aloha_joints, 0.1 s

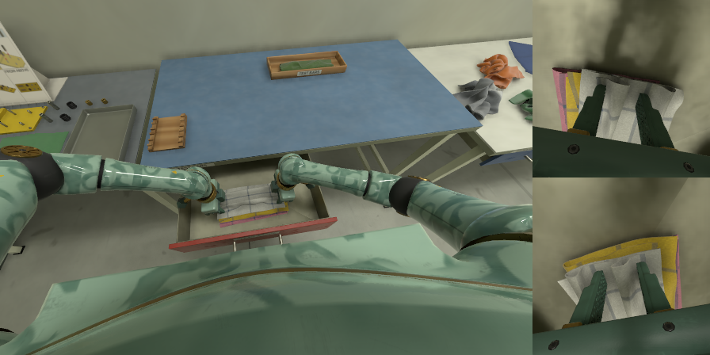R joints 38 28 -72 92 69 -86 -6, 372 -99 746, 1 14 -99, -100 -1 -1, 36. L joints 74 27 -125 94 76 -49 4, 367 128 745, 0 -14 -99, 100 0 0, 36. Torso joints 384. Base. Camera 114 -10 1402, 47 -7 -88, -15 -99 0
[1.296, 0.478, -2.177, 1.640, 1.330, -0.852, 0.078, 0.33, 0.657, 0.482, -1.255, 1.602, 1.199, -1.499, -0.106, 0.33, 0.384, 0.000, 0.000, 0.000]

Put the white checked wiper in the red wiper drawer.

[1.294, 0.480, -2.178, 1.645, 1.324, -0.853, 0.084, 0.36, 0.656, 0.482, -1.256, 1.603, 1.198, -1.499, -0.105, 0.36, 0.384, 0.000, 0.000, 0.000]
